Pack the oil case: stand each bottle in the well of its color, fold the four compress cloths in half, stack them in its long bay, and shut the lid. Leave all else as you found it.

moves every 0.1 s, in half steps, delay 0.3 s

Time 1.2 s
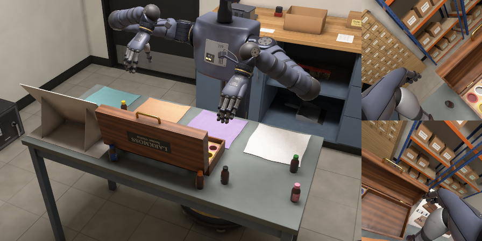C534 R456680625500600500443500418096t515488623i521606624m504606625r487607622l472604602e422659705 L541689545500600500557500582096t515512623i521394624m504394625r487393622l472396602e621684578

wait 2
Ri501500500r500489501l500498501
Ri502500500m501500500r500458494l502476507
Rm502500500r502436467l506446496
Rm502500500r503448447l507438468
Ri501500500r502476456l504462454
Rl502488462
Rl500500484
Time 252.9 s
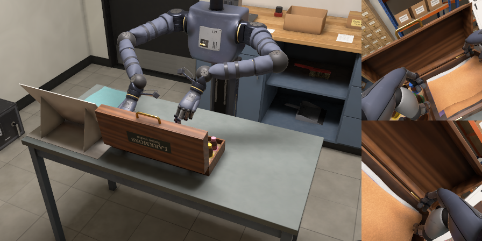C534 R435750606483598494465488407035t514522624i524572625m506571625r490540566l479539560e429686708 L497733600475597505542506590030t515476624i524431626m506431625r490459566l479461560e600678625

R500514498
R500514500
R500512500
R500510500
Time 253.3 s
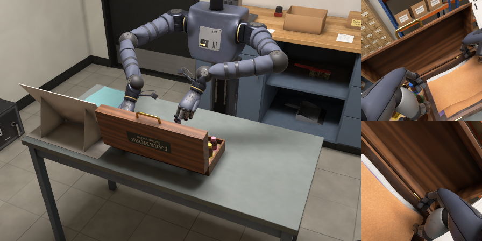C534 R435752605484599499471495404036t514521624i524572625m506571625r490540566l479539560e432686705 L497733600475597505542506590030t515476624i524431626m506431625r490459566l479461560e600678625

R500506500
R500504500
R500500500500498500500
hold
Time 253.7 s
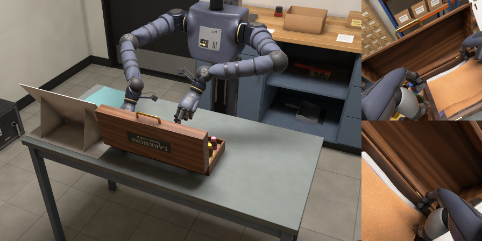C534 R435755605484599500471495404036t514521624i524572625m506571625r490540566l479539560e432688705 L497733600475597505542506590030t515476624i524431626m506431625r490459566l479461560e600678625

R500498500500500500500
R500500500
Rt501502500i500498500m500498500
Rt501505499i500499500
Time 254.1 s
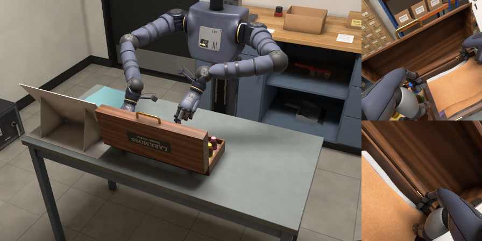C534 R435755605484599500472495404036t514521624i524572625m506571625r490540566l479539560e432688705 L497733600475597505542506590030t515476624i524431626m506431625r490459566l479461560e600678625

Rt500502500i500498500
Rt500504499m500498499
Rt500501500i500498500m500498500
R500500500i500500501m500499500
R500502498t500505500i500498500m500497500r500500498l500501498
Rt500499500i500501500m500500501r500500501l500501500
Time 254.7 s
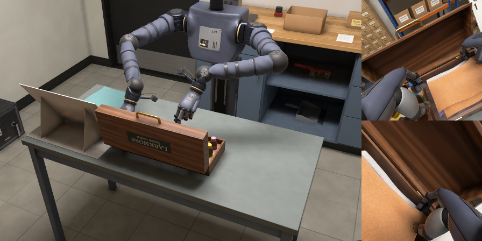C534 R435755604484599500472495404029t515526624i524570625m506569625r490540566l479539560e432688705 L497733600475597505542506590030t515476624i524431626m506431625r490459566l479461560e600678625

R500500498t500503499i500497499m500497499r500500499l500500499
R498500496t501507498i500495499m500495498r500501498l501500498
R498500496t501513497i499492499m500493498r500500497
R498500496r500500497l501501497
Ri499496499r500500497
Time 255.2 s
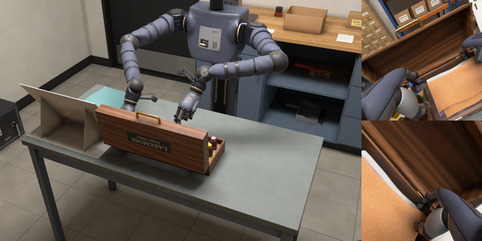C534 R435756604484599500472495404026t515527624i524569625m506567625r490540566l478540559e433688704 L497733600475597505542506590030t515476624i524431626m506431625r490459566l479461560e600678625

R500500498t500504499i500497499m500497499l500500498
R500500498t500503500i500497500r500500497l500500498
Rt500503500m500497500l500500498
R498500498t500503500i500498500r500501497l500501498
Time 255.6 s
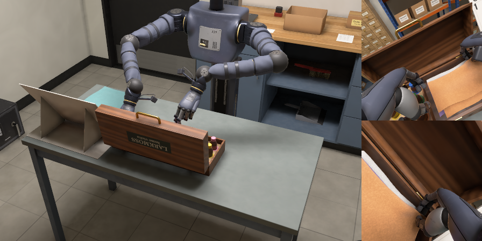C534 R434756603484599500472495404007t516539621i523561624m506560623r490540562l479540556e433689704 L497733600475597505542506590030t515476624i524431626m506431625r490459566l479461560e600678625

Rt500505499i500497499m500496500l500501498
Ri500496499r500501498l500501498
Rt500506498m500496498r500501498
Ri500496499m499495498l500501499
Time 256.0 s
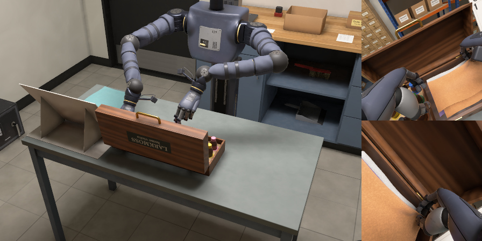C534 R434756603484599500472495404004t516540622i523559624m506558624r490541559l479540553e434689703 L497733600475597505542506590030t515476624i524431626m506431625r490459566l479461560e600678625

Ri499496499r500501499
Rr499501499
hold
Rt500507498
Ri500495499
R500500502t500505499i500496499m500497499r500500501
R502500504t500499500i501500500m501501500r500499504l501498503
R502498506t499488502i500508501m501509501r501498509l501498506
R503498508t499484502i500511501m501512501r500499506l501498507
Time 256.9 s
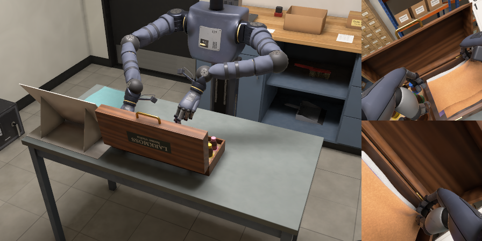C534 R434756603484599500472495404003t516540622i523558625m506557624r489543556l478542551e434689703 L497733600475597505542506590030t515476624i524431626m506431625r490459566l479461560e600678625

R503496508t499485502
R502492504t500493501m500505500r500500502l500499503
R500484502498500500500t500498500r500500502 L498500502
R500478502496500498500 L498500506
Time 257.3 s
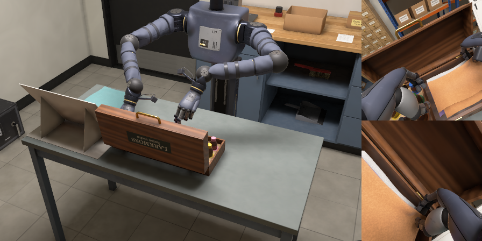C534 R435756604484599499472495404018t515531624i523565625m507565625r490541563l479540556e433688704 L497733600475597505542506590030t515476624i524431626m506431625r490459566l479461560e600678625

R500470504496500498500r500500501 L495500512500498500500
R499462510496500496500 L493500516500496500500
R499460520496498496500 L488500521500496500500
R493462536498496494500 L486502527500494498500
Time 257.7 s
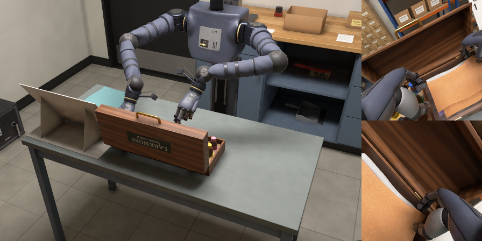C534 R435753604484599498472494404030t515525624i523569626m507570625r490541565l478539559e431687705 L496733600475597505542506590030t515476624i524431626m506431625r490459566l479461560e600678624

R492466550501496492500 L481502535500492498500t500506500i500494500m500494500
R490470557501496492500 L477502540500492498500
R486474561501494492500 L475502544500490498500t500507500i500493500m500493500e462498497
R480480561501494492500 L471504548500490498500t500508500i500493500m500493500e452496499
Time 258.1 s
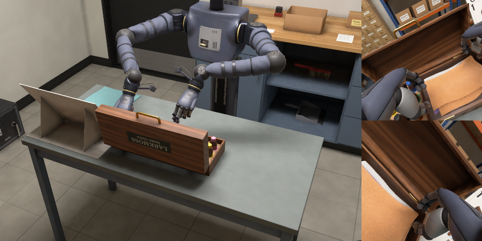C534 R434745609488599496473492404030t515525624i523569626m507570625r490541565l478539559e426683711 L494734604476597504539506592030t515476624i524431626m506431625r490459566l479461560e597678624

R474484558503496492500t500494500i500506500m500506500 L462506553502490498500e444500500
R466490558503498492500 L456508557502490498500e434506503
R460494553500498494500t500492500i500507500m500507500 L450506557500490498500e427504507
R456500551500498496500t500492500i500507500m500507500 L446506554500490500500e423504513
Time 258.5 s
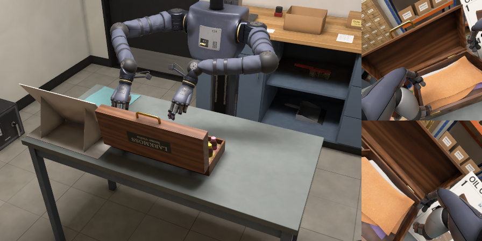C534 R431739621493600495476494403030t515525624i523569626m507570625r490541565l478539559e418679724 L489734614476597502532506594045t515483624i524423626m506422625r490459566l479461560e588678624

R454502549500498496500 L442506552500492500500e423504517
R452504549502498496500 L442508552500492498500
R453504547 L442508550500492498500
R453504547500498498500 L442508550502494500500
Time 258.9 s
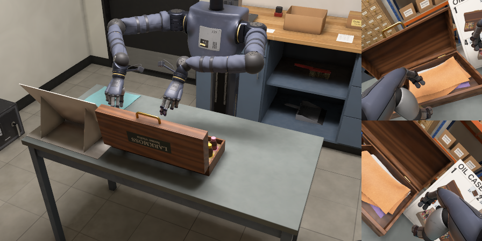C534 R423738633497600495477495403046t515516624i523577626m507578625r490541565l478539559e413679737 L478736626477597501525505597053t515487624i524420626m507419625r490459566l479461560e573679626

R453504547500498496500 L444506548502494500500e432504531
R455502545500498496500 L449506546500494500500
R459502541 L455506541500494500500
R463504535500498498500 L461506535500494500500
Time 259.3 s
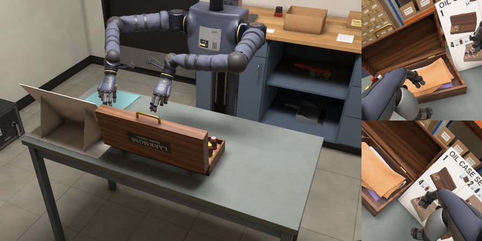C534 R413738643499600496479496402053t515513624i523580626m507581625r490541565l478539559e410680748 L466737637478598501520504598053t515487624i524420626m507419625r490459566l479461560e556681631

R470502528 L468504530500496500500e462524527
R476502522500500498500 L474504522500496500500e474536522
R483500517 L481504517e481534519
R489500511 L487502511e487526513
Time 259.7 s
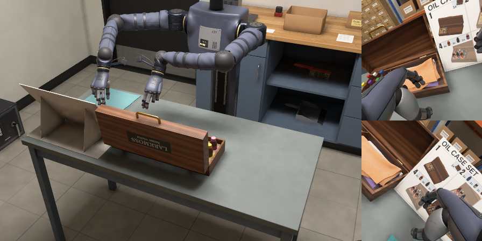C534 R404739652502600496480496402053t515513624i523580626m507581625r490541565l478539559e409680757 L456739646478598500515503599053t515487624i524420626m507419625r490459566l479461560e544683638

R495500508 L494500506e493516508
L498500502500500500500
R500500500
L502500500
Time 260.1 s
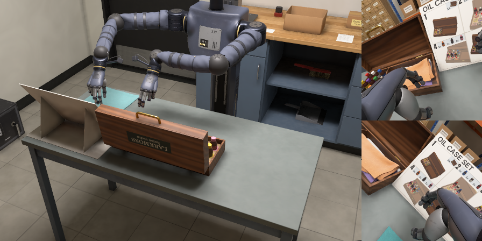C534 R400739656503600496480497402053t515513624i523580626m507581625r490541565l478539559e409680761 L451739650479598500513503599053t515487624i524420626m507419625r490459566l479461560e539689642

hold
hold
hold
R502498500
hold
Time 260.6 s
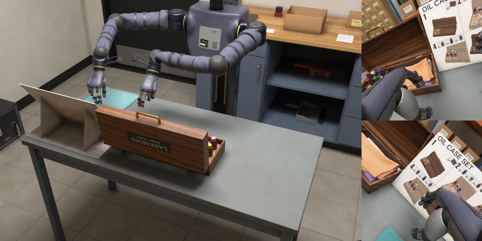C534 R400739657503600496480497402053t515513624i523580626m507581625r490541565l478539559e409680761 L451739650479598500513503599053t515487624i524420626m507419625r490459566l479461560e539690643

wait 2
B500500496
B500500484
R500500500 B500500466
R498500504 L498500506 B500500450
B500500439
R498500506 B500500434
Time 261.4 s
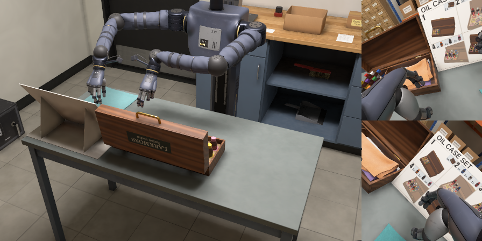C534 R398739659502600496478497402053t515513624i523580626m507581625r490541565l478539559e409680764 L449739651479598500515503599053t515487624i524420626m507419625r490459566l479461560e537690643

B500500434
L500498500 B500500439
B500500450
L502500498 B500500465
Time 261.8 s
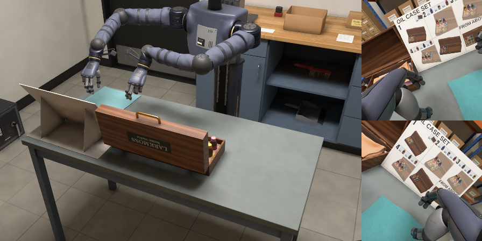C534 R385740687502600496462497408053t515513624i523580626m507581625r490541565l478539559e414680788 L434740671479598504532503595053t515487624i524420626m507419625r490459566l479461560e519690647

R502500496 B500500483
R503498492 L502500494
R503498492 L502500494
hold
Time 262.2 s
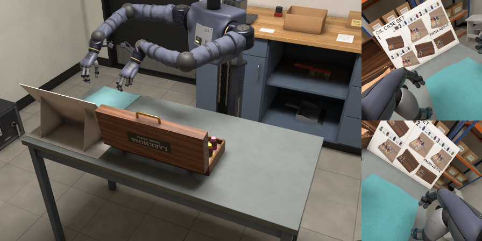C534 R377739713501600495448496414053t515513624i523580626m507581625r490541565l478539559e421680808 L423739689480598507546503589053t515487624i524420626m507419625r490459566l479461560e503690653

hold
hold
hold
hold
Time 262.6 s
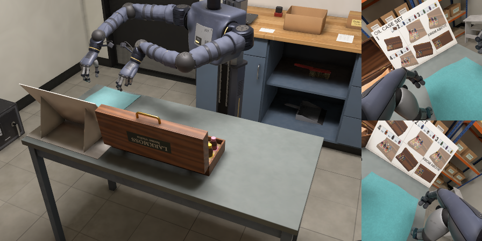C534 R377739713501600495448497415053t515513624i523580626m507581625r490541565l478539559e421680808 L423739689480598507546503589053t515487624i524420626m507419625r490459566l479461560e503690653

R500504500t500498500i500502500m500502500 L500504500t500501501i500498500m500498500
R500510500 L498510502
R500518502 L496518502t500501500
R498526502 L494526502498502498500
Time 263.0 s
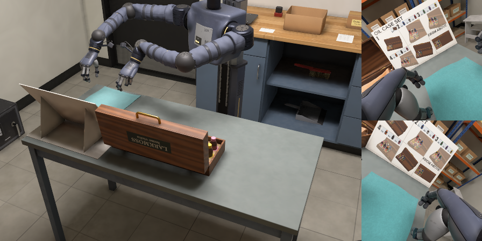C534 R377739713501600495448497415053t515513624i523580626m507581625r490541565l478539559e421680808 L423739690480598507546503589053t515487624i524420626m507419625r490459566l479461560e503690652

R498536500502498500500 L492534501498504498500
R498544500502498498500 L492540503e499528512
R496548502 L492548505498502498500e503544516
R498550502 L492550505498502498500
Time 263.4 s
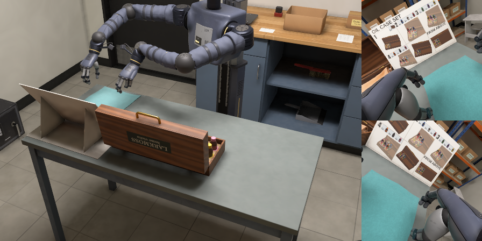C534 R377743713501600495448497415056t515511624i523582626m507583625r490541565l478539559e421682808 L422743690481598507547503588056t515488625i524418626m507417625r490459566l479461560e503692654

R498548502 L494546504
R500544500 L496542502500502500500e505532510
R500538500 L500538500e509542511
R500532498500498500500 L500534500
